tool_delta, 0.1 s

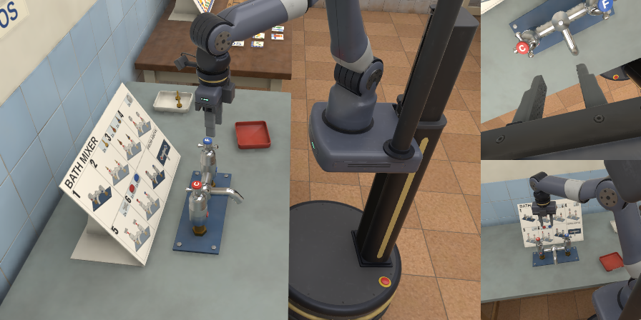R -48 597 796, 0 100 0, 26 0 96, 40. Base. Camera 1732, 1 66 75, 100 -2 0

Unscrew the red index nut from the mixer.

R505480517500500546500 B500500500
